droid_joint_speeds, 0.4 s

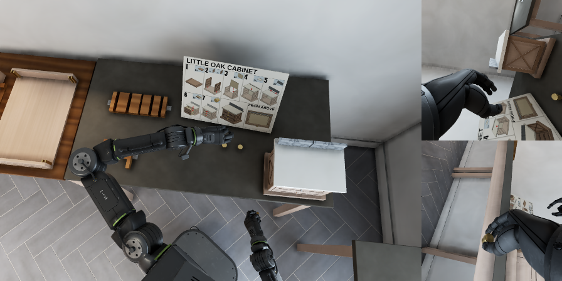R joints 17 41 -60 125 4 -36 -22, 416 -20 839, 75 8 -65, 2 99 14, 14, tips 13 25 104, 20 52 105, 5 52 105, -9 36 47, -18 35 43. L joints 118 86 -112 124 85 -25 -30, 519 269 1121, 71 0 -71, -36 86 -35, 28, tips 13 -19 104, 20 -59 105, 5 -60 106, -8 -34 55, -18 -33 50. Torso joints 722. Base. Camera 208 68 2087, 25 22 -94, 67 -75 1

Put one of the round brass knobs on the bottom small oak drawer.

[0.13, 0.22, -0.13, -0.10, -0.08, 0.53, -0.29, 0.99, 0.000, 0.000, 0.000, 0.000, 0.000, 0.000, 0.000, 0.000, 0.000, 0.000, 0.000, 0.000, 0.000, 0.000, 0.000, 0.00, 0.00, 0.00, 0.00, 0.00, 0.00, 0.00, 0.65, 0.000, 0.000, 0.000, 0.000, 0.000, 0.000, 0.000, 0.000, 0.000, 0.000, 0.000, 0.000, 0.000, 0.000, 0.000, 0.000, 0.000, 0.000, 0.000]
